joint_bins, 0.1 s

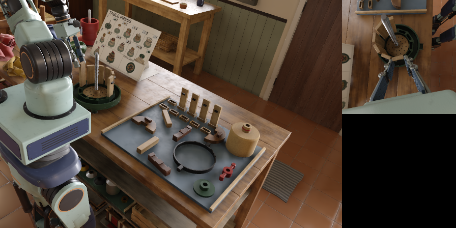R joints -83 60 -49 82 23 66 108, 403 367 183, 12 -38 -92, -95 -32 1, 34. Torso joints 457. Base. Camera -375 -702 830, 69 45 -56, 63 -77 15

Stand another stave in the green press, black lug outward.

128 129 129 128 128 127 128 2 128 128 128 128
